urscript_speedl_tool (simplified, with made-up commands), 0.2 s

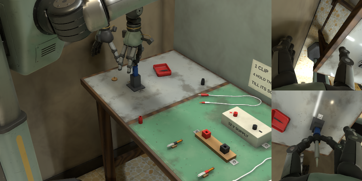R -24 659 1253, 0 100 0, -56 0 -83, 17, tips 0 -18 145, 23 79 145, 0 17 146, -23 79 145. L -173 748 1490, 0 100 0, 80 0 -60, 126, tips 0 76 145, 23 -74 147, 0 -74 147, -23 -74 147. Camera 1571, -2 54 84, 100 3 0

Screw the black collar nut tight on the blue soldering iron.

right: speedl(in_tool([-0.001, 0.002, 0.000, 0.00, 0.00, 2.08]), a=5)
right: rq_move(251)
right: set_thumb([0.000, 0.000, 0.000])
right: set_index([0.000, 0.000, 0.000])
right: set_middle([0.000, 0.000, 0.000])
right: set_ring([0.000, 0.000, 0.000])
left: speedl(in_tool([0.000, 0.000, 0.000, 0.00, 0.00, 0.00]), a=5)
left: rq_move(0)
left: set_thumb([0.000, 0.000, 0.000])
left: set_index([0.000, 0.000, 0.000])
left: set_middle([0.000, 0.000, 0.000])
left: set_ring([0.000, 0.000, 0.000])
